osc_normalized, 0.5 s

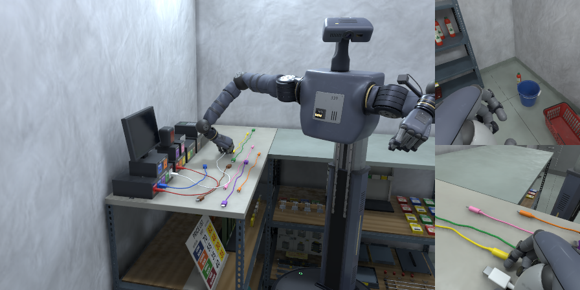R 79 -600 15, -40 -30 -87, -61 79 0, 18, tips 15 23 124, 16 70 125, 6 44 75, -10 40 66, -21 39 60. L 399 360 310, 17 -47 -86, -94 -34 0, 15, tips 17 -26 106, 17 -68 108, 7 -44 74, -10 -40 66, -21 -39 60. Base. Camera 1486 763 636, -67 -68 -29, -71 70 0

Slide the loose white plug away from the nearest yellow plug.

[0.000, 0.000, 0.000, 0.000, 0.000, 0.000, 0.82, 0.001, 0.049, 0.001, 0.002, -0.044, 0.001, 0.000, 0.000, 0.000, 0.000, 0.000, 0.000, 0.000, 0.000, 0.000, 0.000, 0.000, 0.000, 0.000, 0.000, 0.000, 0.68, 0.000, 0.000, 0.000, 0.000, 0.000, 0.000, 0.000, 0.000, 0.000, 0.000, 0.000, 0.000, 0.000, 0.000, 0.000, 0.000, 0.000, 0.000]
